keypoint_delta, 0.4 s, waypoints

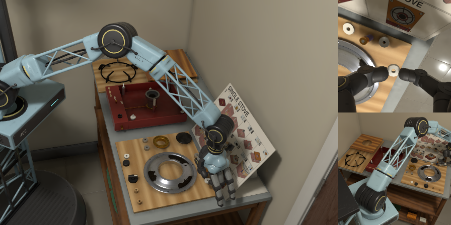R 246 1165 951, 0 100 0, 57 0 -82, 16, tips 0 -23 158, 30 110 167, 0 17 161, -30 110 167. Base. Camera 1247, 5 65 75, 100 -8 0

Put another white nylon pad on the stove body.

R454464569504500481499499517t500501499m500496499
